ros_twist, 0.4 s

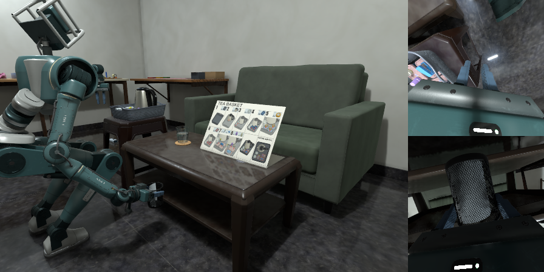R 282 -392 251, 95 12 -29, -13 99 0, 83. L 359 239 641, 0 0 -100, -75 66 0, 27. Base. Camera -336 -1262 817, 73 63 -26, 66 -75 -1

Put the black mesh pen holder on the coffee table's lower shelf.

right_twist: {linear: {x: 0.147, y: -0.007, z: -0.021}, angular: {x: 0.00, y: 0.00, z: 0.00}}
right_gripper: {position: 0.080}
left_twist: {linear: {x: 0.000, y: 0.000, z: 0.000}, angular: {x: 0.00, y: 0.00, z: 0.00}}
left_gripper: {position: 0.027}
cmd_vel: {linear: {x: 0.000, y: 0.000}, angular: {z: 0.000}}
